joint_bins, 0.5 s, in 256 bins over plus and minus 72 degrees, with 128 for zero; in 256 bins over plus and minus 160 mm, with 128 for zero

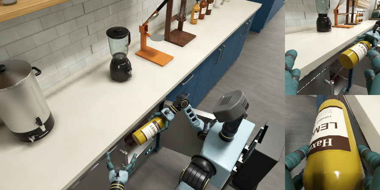R joints 21 -3 -19 127 42 -99 48, 433 30 873, 31 76 -58, 94 -16 29, 72, tips 19 -42 131, 19 46 131, -19 44 131, -19 -41 131. L joints -3 35 51 115 -63 87 -135, 401 359 979, 59 -80 -7, -81 -59 -3, 112, tips 19 66 131, 19 -66 131, -19 -66 131, -19 66 131. Torso joints 516. Camera 3 690 1871, 46 -57 -69, -77 -63 0

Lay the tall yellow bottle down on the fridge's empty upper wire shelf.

126 129 128 128 128 130 127 130 128 128 128 128 128 128 128 128 128 128 128 128 127 127 128 128 128 128 126 255 128 128 128 128 128 128 128 128 128 128 128 128 90
